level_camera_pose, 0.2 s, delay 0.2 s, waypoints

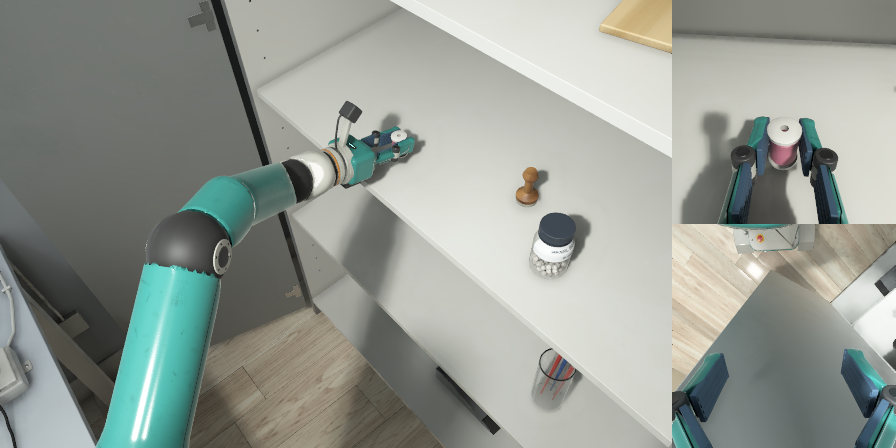R -25 491 -65, 0 100 0, 14 0 99, 96. L 17 738 781, 76 27 59, 62 0 -79, 26. Camera 783, -10 77 63, 99 13 0
R494623234500600500514500599096 L504685445576527559562500421026

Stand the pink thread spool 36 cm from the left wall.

L504687447573527562565500424000
